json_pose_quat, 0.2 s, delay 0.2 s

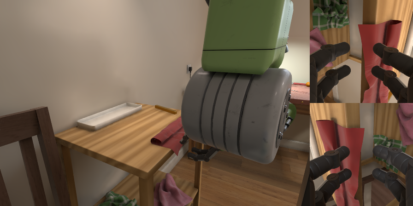R 267 -93 5, 82 1 -57, -57 0 -82, 30, tips 18 -23 146, 18 23 146, -18 23 147, -18 -23 147. L 265 67 5, 82 1 -57, 57 0 82, 30, tips 18 23 146, 18 -23 147, -18 -23 147, -18 23 147. Base. Camera 78 572 298, 51 -81 -27, -85 -53 -1
{"right": {"position": [0.267, -0.093, 0.005], "rotation": [0.330, -0.629, 0.625, -0.325], "gripper": 0.030, "thumb": [0.018, -0.023, 0.146], "index": [0.018, 0.023, 0.146], "middle": [-0.018, 0.023, 0.147], "ring": [-0.018, -0.023, 0.147]}, "left": {"position": [0.265, 0.067, 0.005], "rotation": [0.324, 0.625, 0.629, 0.328], "gripper": 0.030, "thumb": [0.018, 0.023, 0.146], "index": [0.018, -0.023, 0.147], "middle": [-0.018, -0.023, 0.147], "ring": [-0.018, 0.023, 0.147]}, "base": [0.000, 0.000, 0.000]}

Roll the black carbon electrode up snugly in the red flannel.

{"right": {"position": [0.280, -0.093, -0.002], "rotation": [0.329, -0.630, 0.625, -0.324], "thumb": [0.018, -0.023, 0.147]}, "left": {"position": [0.279, 0.067, -0.002], "thumb": [0.018, 0.023, 0.147], "middle": [-0.018, -0.024, 0.146]}}
